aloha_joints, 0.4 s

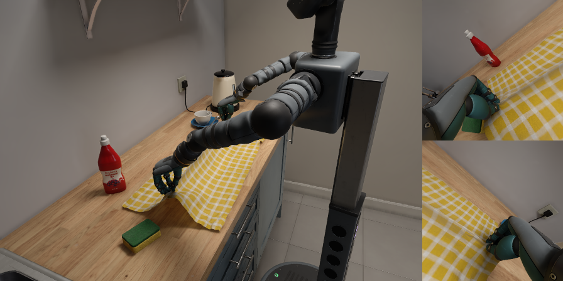R joints 83 45 -101 109 41 -56 68, 494 -99 96, 6 1 -100, 97 25 6, 0, tips 15 39 124, 21 50 125, 2 47 125, -12 47 121, -27 49 109. L joints 58 105 -86 118 47 -30 56, 360 433 95, 6 2 -100, -97 -25 -6, 0, tips 15 -38 125, 23 -49 125, 4 -48 125, -12 -47 122, -28 -49 109. Torso joints 846. Camera -202 962 639, 53 -72 -45, -82 -58 -4
[1.009, 1.841, -1.499, 2.052, 0.817, -0.532, 0.974, 0.00, 0.015, -0.038, 0.125, 0.023, -0.049, 0.125, 0.004, -0.048, 0.125, -0.012, -0.047, 0.122, -0.028, -0.049, 0.109, 1.445, 0.783, -1.760, 1.911, 0.714, -0.974, 1.193, 0.00, 0.015, 0.039, 0.124, 0.021, 0.050, 0.125, 0.002, 0.047, 0.125, -0.012, 0.047, 0.121, -0.027, 0.049, 0.109, 0.846]

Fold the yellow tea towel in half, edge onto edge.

[1.062, 2.035, -1.325, 2.176, 1.001, -0.523, 0.827, 0.00, 0.019, -0.068, 0.111, 0.018, -0.031, 0.117, 0.005, -0.040, 0.121, -0.012, -0.047, 0.122, -0.028, -0.048, 0.109, 1.580, 0.883, -1.661, 2.114, 0.714, -1.091, 1.241, 0.00, 0.018, 0.068, 0.110, 0.019, 0.034, 0.118, 0.005, 0.039, 0.120, -0.012, 0.047, 0.122, -0.027, 0.049, 0.109, 0.846]
